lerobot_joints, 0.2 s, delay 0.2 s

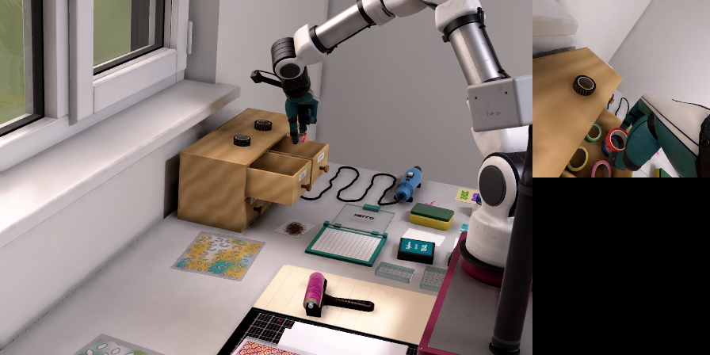R joints 47 38 35 98 -68 64 110, 796 -437 184, -10 0 -100, -2 -100 0, 23, tips 15 20 124, 15 72 125, 6 44 64, -10 42 57. Camera 240 1503 831, 29 -89 -35, -94 -33 7
{"j1.pos": 47.1, "j2.pos": 37.8, "j3.pos": 34.6, "j4.pos": 98.0, "j5.pos": -68.0, "j6.pos": 64.4, "j7.pos": 110.0, "grip.pos": 24, "thumb_x.pos": 14.7, "thumb_y.pos": 20.4, "thumb_z.pos": 124.3, "index_x.pos": 14.6, "index_y.pos": 72.1, "index_z.pos": 125.5, "middle_x.pos": 6.3, "middle_y.pos": 44.5, "middle_z.pos": 63.5, "ring_x.pos": -10.1, "ring_y.pos": 42.2, "ring_z.pos": 56.6}

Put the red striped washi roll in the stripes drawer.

{"j1.pos": 46.5, "j2.pos": 38.5, "j3.pos": 34.2, "j4.pos": 97.6, "j5.pos": -68.3, "j6.pos": 65.0, "j7.pos": 109.9, "grip.pos": 8, "thumb_x.pos": 15.2, "thumb_y.pos": 31.4, "thumb_z.pos": 122.3, "index_x.pos": 16.3, "index_y.pos": 60.6, "index_z.pos": 123.3, "middle_x.pos": 6.3, "middle_y.pos": 44.3, "middle_z.pos": 63.6, "ring_x.pos": -10.1, "ring_y.pos": 42.8, "ring_z.pos": 55.9}
